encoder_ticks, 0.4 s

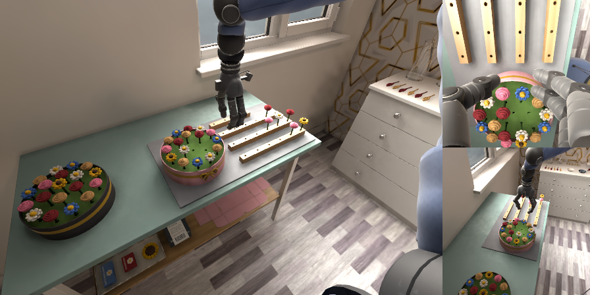R joints 125 39 -123 111 -72 21 -33, 726 -240 162, 1 1 -100, -98 -18 -1, 51, tips 0 -37 176, 15 36 178, -15 36 178. Torso joints 574. Base. Camera 136 -31 595, 70 -22 -68, -30 -96 0
3474,2494,649,3310,1234,2289,1675,51,0,-37,176,15,36,178,-15,36,178,574,0,0,2048

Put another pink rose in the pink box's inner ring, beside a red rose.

3499,2584,612,3301,1196,2277,1739,52,0,-38,176,15,36,178,-15,36,178,573,0,0,2048
